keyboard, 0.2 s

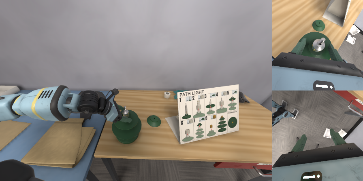R 502 405 -12, 1 100 0, 81 -1 58, 80. L -53 387 333, 64 71 30, 44 -1 -90, 75. Base. Head 14 34. Camera 1351, 0 57 82, 100 0 0

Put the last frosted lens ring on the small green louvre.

-
